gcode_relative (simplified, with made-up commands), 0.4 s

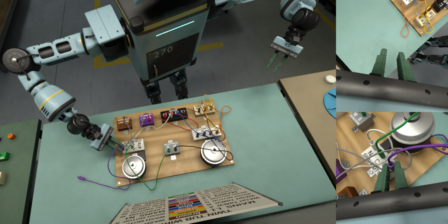R 328 -407 63, 55 50 -66, 68 -74 1, 11. L 378 343 230, 21 -53 -82, -93 -35 -1, 23. Base. Camera 701 -305 916, -44 18 -88, 46 89 -5

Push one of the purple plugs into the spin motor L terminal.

T1 G91 G1 X4.1 Y9.1 Z-2.8 A0.0 B0.0 C0.0 S0.0
